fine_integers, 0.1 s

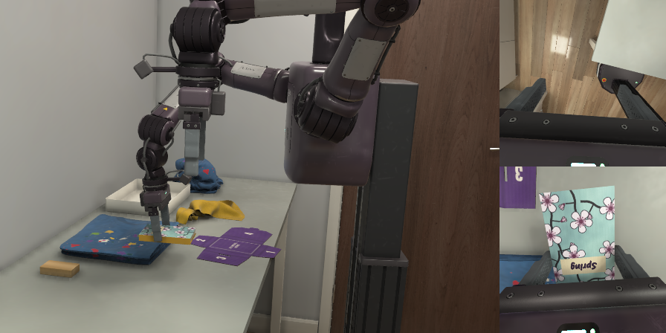R 458 -118 114, -15 1 -99, 8 100 0, 89. L 321 466 441, 0 0 -100, 0 -100 0, 110. Base. Camera 239 1392 636, -1 -98 -21, -100 0 5
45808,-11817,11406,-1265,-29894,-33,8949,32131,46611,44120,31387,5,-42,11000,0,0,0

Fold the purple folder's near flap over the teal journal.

45685,-11950,11488,-1267,-29900,-62,7965,31975,46407,44216,31400,0,-34,11000,-3852,-3801,-742
